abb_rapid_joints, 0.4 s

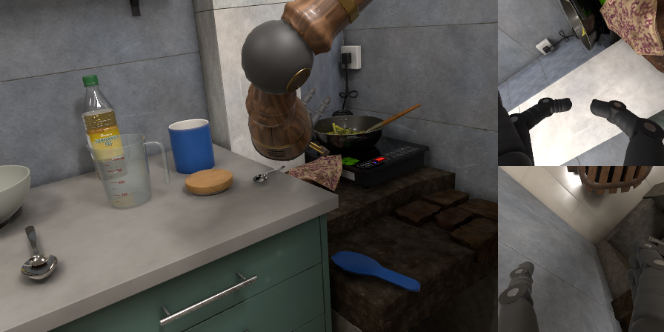R joints -11 -9 78 -9 -68 -88, 339 -168 27, 0 0 -100, 0 100 0, 126, tips 0 -75 145, 23 74 147, 0 74 147, -23 74 147. L joints -32 49 86 45 27 -31, 475 549 320, 99 0 -13, -10 59 -80, 22, tips 0 21 129, 23 -103 129, 0 -19 130, -23 -102 129. Torso joints 930. Camera -601 413 613, 91 24 -34, 22 -97 -11
T_ROB_R: MoveAbsJ [-10.8,-8.6,78.4,-9.2,-67.8,-88.1], vmax, fine, tool0;
T_ROB_R: g_MoveTo 126.1;
T_ROB_R: Set_thumb [0.0,-75.3,145.1];
T_ROB_R: Set_index [23.0,73.6,146.7];
T_ROB_R: Set_middle [0.0,73.6,146.7];
T_ROB_R: Set_ring [-23.0,73.6,146.7];
T_ROB_L: MoveAbsJ [-31.8,49.3,86.5,44.6,27.0,-30.9], vmax, fine, tool0;
T_ROB_L: g_MoveTo 21.6;
T_ROB_L: Set_thumb [0.0,20.6,128.7];
T_ROB_L: Set_index [23.0,-102.9,128.8];
T_ROB_L: Set_middle [0.0,-18.7,130.5];
T_ROB_L: Set_ring [-23.0,-102.3,129.2];
Set_torso [930.4];

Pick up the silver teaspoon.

T_ROB_L: MoveAbsJ [-29.6,39.1,90.1,67.5,31.3,-52.7], vmax, fine, tool0;
T_ROB_L: g_MoveTo 21.8;
T_ROB_L: Set_thumb [0.0,20.8,128.7];
T_ROB_L: Set_index [23.0,-103.5,129.0];
T_ROB_L: Set_middle [0.0,-18.1,130.9];
T_ROB_L: Set_ring [-23.0,-102.3,129.8];
